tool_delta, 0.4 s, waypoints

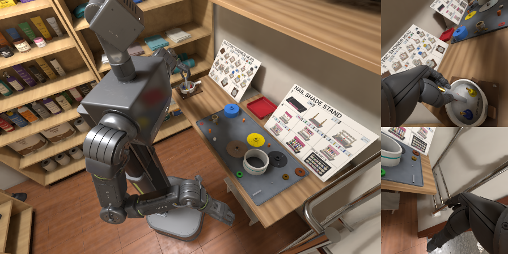R 26 786 222, 0 100 0, 96 0 -27, 81, tips 13 -10 103, 18 89 104, 3 90 105, -11 90 102, -24 88 86. L -125 799 1180, 0 100 0, -98 0 20, 10, tips 14 -26 105, 20 -49 105, 5 -49 105, -8 -36 48, -18 -35 43. Base. Camera 925, -8 75 65, 99 11 0

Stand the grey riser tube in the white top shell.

R499500500500500500500t500500500 L501500498499500413504t499501500i500496500m500497500r500500500l500500500 B500500500
